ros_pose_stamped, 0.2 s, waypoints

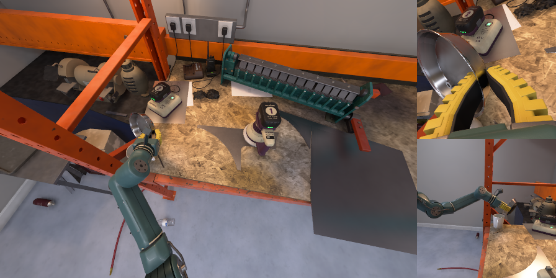R 529 295 374, 85 21 -49, 19 -98 -9, 1. Base. Head 10 62. Camera 263 11 896, 46 8 -88, 17 -98 0
pose: {position: {x: 0.5287, y: 0.2951, z: 0.3740}, orientation: {x: -0.861, y: -0.062, z: -0.498, w: 0.087}}
gripper: {position: 0.0012}
base: {forward: 0.0000, left: 0.0000, turn_left: 0.000}
head: {pan: 0.176, tilt: 1.084}

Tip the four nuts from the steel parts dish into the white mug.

pose: {position: {x: 0.5091, y: 0.3076, z: 0.3723}, orientation: {x: -0.819, y: -0.077, z: -0.566, w: 0.055}}
gripper: {position: 0.0010}
